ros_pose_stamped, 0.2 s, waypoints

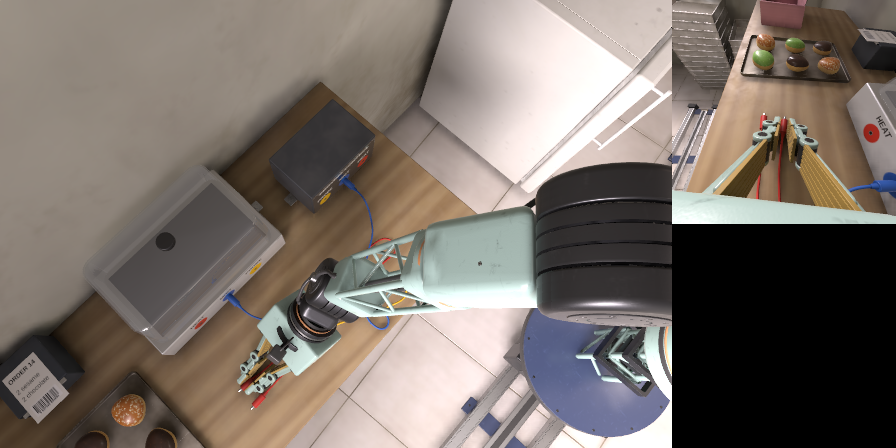R 712 736 29, 8 68 -72, 99 -12 0, 12. Camera 613 584 1085, 18 -19 -97, -73 -68 0
pose: {position: {x: 0.7124, y: 0.7362, z: 0.0287}, orientation: {x: -0.694, y: -0.617, z: -0.278, w: 0.246}}
gripper: {position: 0.0121}

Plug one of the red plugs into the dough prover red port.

pose: {position: {x: 0.7135, y: 0.7357, z: 0.0307}, orientation: {x: -0.701, y: -0.609, z: -0.280, w: 0.243}}
gripper: {position: 0.0000}
